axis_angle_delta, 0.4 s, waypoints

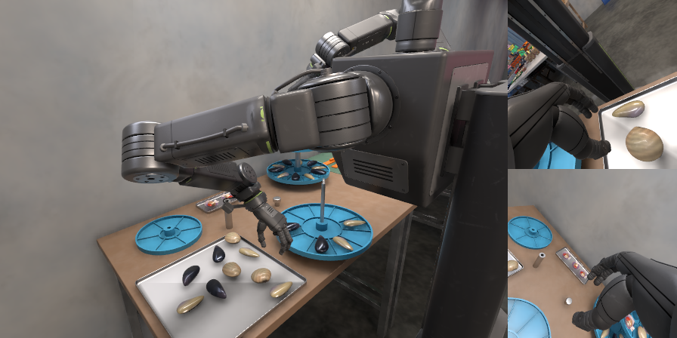R 414 -119 413, 0 0 -100, 98 17 0, 49, tips 13 9 104, 20 70 105, 5 70 105, -8 34 55, -18 33 50. L 292 121 106, 0 -1 -100, 94 33 0, 42, tips 12 -12 104, 20 -66 105, 5 -66 105, -8 -34 55, -18 -33 50. Base. Camera -157 557 566, 71 -61 -35, -66 -75 -5

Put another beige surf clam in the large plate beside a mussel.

right position: 0.0 0.0 0.0; rotation: -0.99 0.04 -0.10 0.1; gripper: 4.9; thumb: 0.0 0.0 0.0; index: 0.0 0.0 0.0; middle: 0.0 0.0 0.0; ring: 0.0 0.0 0.0; little: 0.0 0.0 0.0
left position: 5.2 15.7 -3.3; rotation: 0.03 0.00 -1.00 12.1; gripper: 4.2; thumb: -0.1 0.0 0.0; index: 0.0 0.1 0.0; middle: 0.0 0.1 0.0; ring: 0.0 0.0 0.0; little: 0.0 0.0 0.0
base: 0.0 0.0 0.0
